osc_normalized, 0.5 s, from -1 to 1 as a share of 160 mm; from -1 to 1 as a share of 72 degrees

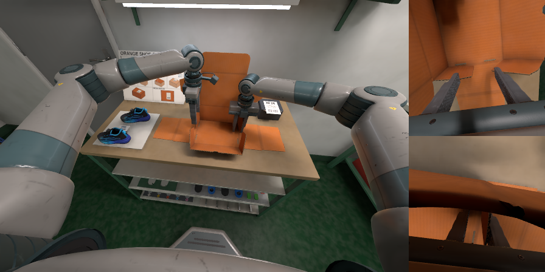R 663 -121 18, 0 0 -100, -3 -100 0, 31. L 640 100 116, 1 0 -100, -100 3 -1, 77. Base. Head 6 49. Camera 133 8 552, 65 6 -75, 10 -100 0

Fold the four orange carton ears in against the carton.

[0.002, -0.014, -0.004, 0.002, 0.000, -0.001, 1.00, 0.000, 0.000, 0.000, 0.000, 0.000, 0.000, -0.20, 0.000, 0.000, 0.000, 0.000, 0.000]
